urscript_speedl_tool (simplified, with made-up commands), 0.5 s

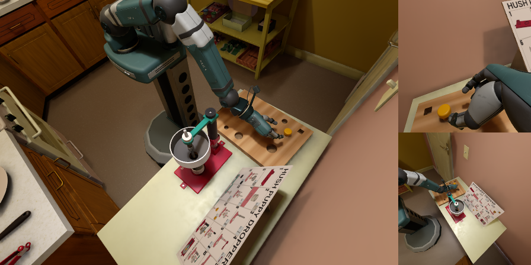R 237 695 418, 78 62 13, 17 0 -99, 31, tips 15 15 124, 15 78 126, 6 44 74. Base. Camera 788, -10 85 52, 99 11 0

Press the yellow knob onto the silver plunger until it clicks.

speedl(in_tool([-0.001, -0.003, 0.100, 0.05, 0.00, -0.03]), a=5)
rq_move(172)
set_thumb([0.000, 0.000, 0.000])
set_index([0.000, 0.000, 0.000])
set_middle([0.000, 0.000, 0.000])
set_base([0.000, 0.000, 0.000])
